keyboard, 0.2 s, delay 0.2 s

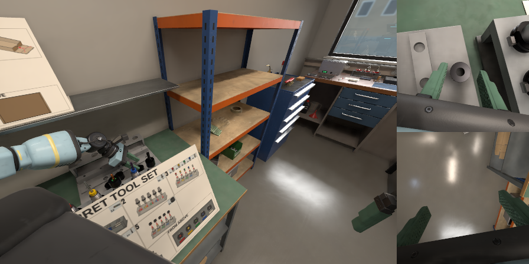R 360 300 85, -1 100 0, -87 -1 50, 110. L -307 535 473, 56 81 18, 32 -1 -95, 49. Base. Camera 603, 0 58 81, 100 0 0

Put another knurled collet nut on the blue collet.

L> r2 w1 k5 e5 j13
